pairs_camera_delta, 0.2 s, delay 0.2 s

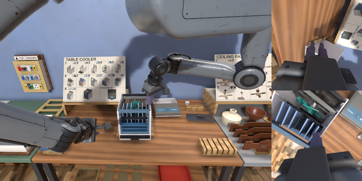R 67 58 789, -15 78 60, 73 -32 60, 0. L -187 185 712, 5 25 97, 1 -97 25, 15. Base. Camera 608, -3 -90 -44

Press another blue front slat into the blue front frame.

R: position x=+2 y=+6 z=+3 rotation rx=-0.1 ry=+0.1 rz=+0.0 | L: position x=-89 y=-7 z=+13 rotation rx=-17.2 ry=+0.3 rz=+0.5 | base forward=+0 left=+0 turn_left=+0.0
